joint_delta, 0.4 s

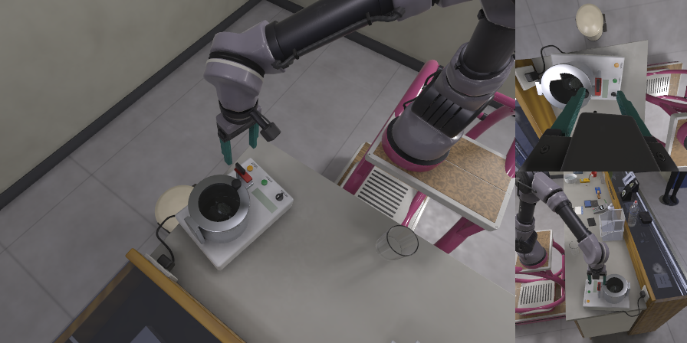R joints 11 22 -36 106 -3 66 32, 619 -425 257, 0 0 -100, -97 24 0, 60. Camera 890 -197 823, -39 -26 -88, -59 80 3

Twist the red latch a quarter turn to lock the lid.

R486440482490432573498500
